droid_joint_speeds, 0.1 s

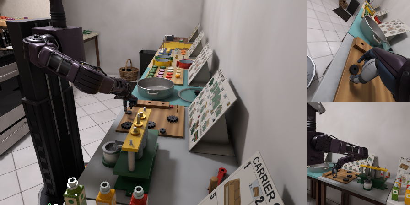R joints 79 15 -116 110 56 -32 21, 334 119 860, 0 0 -100, 0 100 0, 28, tips 13 11 105, 13 67 105, 5 36 63, -8 34 56, -18 33 50. Torso joints 703. Base. Camera 863 -798 1408, -35 83 -43, 92 39 2

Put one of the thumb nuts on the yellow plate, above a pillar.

[-0.05, -0.02, 0.00, -0.06, -0.02, 0.01, -0.02, 0.65, 0.000, 0.000, 0.000, 0.000, 0.000, 0.000, 0.000, 0.000, 0.000, 0.000, 0.000, 0.000, 0.000, 0.000, 0.000, 0.000, 0.000, 0.000, 0.00]
